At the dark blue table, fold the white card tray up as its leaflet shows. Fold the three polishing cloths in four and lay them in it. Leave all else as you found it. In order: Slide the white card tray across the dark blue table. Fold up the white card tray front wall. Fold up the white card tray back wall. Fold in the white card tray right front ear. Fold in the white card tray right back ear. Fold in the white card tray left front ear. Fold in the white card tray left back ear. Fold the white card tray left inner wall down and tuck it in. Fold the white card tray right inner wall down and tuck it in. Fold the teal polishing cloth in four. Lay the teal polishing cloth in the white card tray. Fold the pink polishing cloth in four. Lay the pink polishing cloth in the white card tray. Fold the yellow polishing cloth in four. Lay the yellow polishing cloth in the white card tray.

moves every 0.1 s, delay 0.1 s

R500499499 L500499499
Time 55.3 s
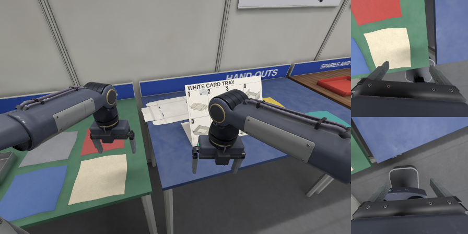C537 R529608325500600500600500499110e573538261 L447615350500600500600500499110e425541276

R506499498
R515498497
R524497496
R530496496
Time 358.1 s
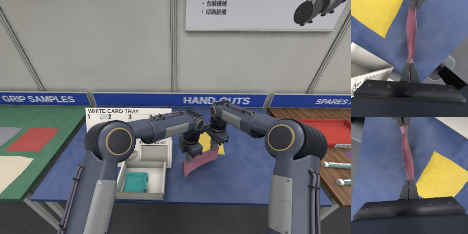C537 R545652386500600500450500587002e566567315 L515652369500600500550500413003e461569318

R496499505501491500500 L502499497500491500500
R496499505500491500500 L501499497500492500500
R497499505500492500500 L501499497500492500500
R496499504500494500500 L501499498500493500500
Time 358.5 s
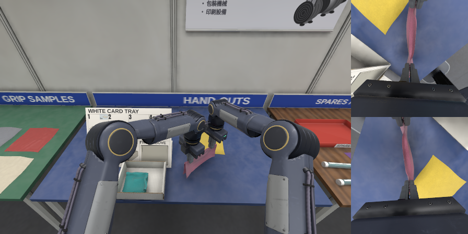C537 R544652389499600500438500579002e565570317 L516652368500600500561500421003e462568317

R497499503500495499500 L502499498500494500500
R497499502500495499500 L501499498500496500500
R498499501501496500500 L500499498500497500500
hold
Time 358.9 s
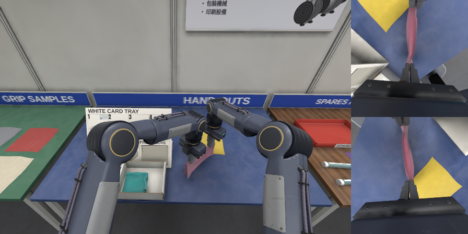C537 R542652391500600499432500573002e564572318 L517652367500600500568500426003e463567316

hold
R499499499 L500499499
hold
hold
hold
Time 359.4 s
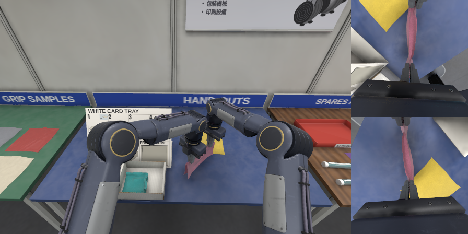C537 R542652391500600500431500572002e564571318 L517652367500600500569500427003e463567316

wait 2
R500499499 L499500499501499500500
R501501498 L501501498
R502503497501500501500 L503502496502499501500
R504504495502500502500 L504505495502500502500
R505505494503500502500 L504506494503500503500
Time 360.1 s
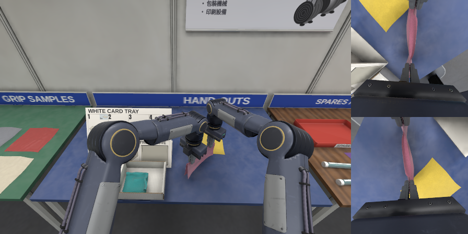C537 R543653391499600501431499572002e565571318 L518653367499600501569501428003e464567316

R506505493504500503500 L505505493504500503500
R506506492504500504500 L506505492505500504500
R506505491505500506500 L507506492505500505500
R507505491506500506500 L507506491506500506500
